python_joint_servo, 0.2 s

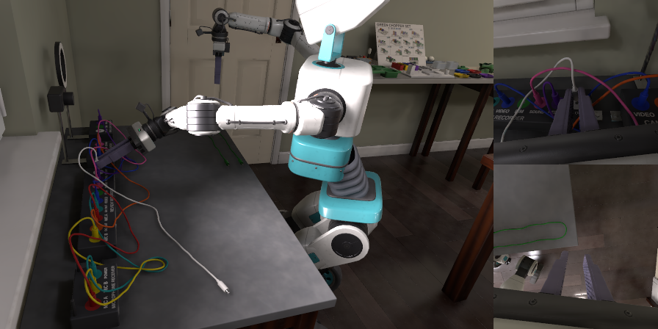R joints 117 43 -109 73 -72 97 9, 539 -317 922, 0 -1 -100, 32 -95 1, 30. L joints 90 30 -112 83 -149 85 112, 679 331 798, 63 62 -47, 70 -72 0, 10. Torso joints 213. Base. Camera 22 1183 1370, 20 -86 -47, -96 -27 9
right.servo_j([2.045, 0.743, -1.896, 1.269, -1.253, 1.686, 0.160])
right.gripper.move(0.030)
left.servo_j([1.575, 0.521, -1.962, 1.441, -2.596, 1.484, 1.958])
left.gripper.move(0.010)
torso.move(0.213)
base.move(0.000, 0.000, 0.000)

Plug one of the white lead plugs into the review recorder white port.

right.servo_j([2.044, 0.741, -1.896, 1.266, -1.253, 1.686, 0.160])
left.servo_j([1.558, 0.516, -1.966, 1.431, -2.607, 1.477, 1.970])
left.gripper.move(0.000)
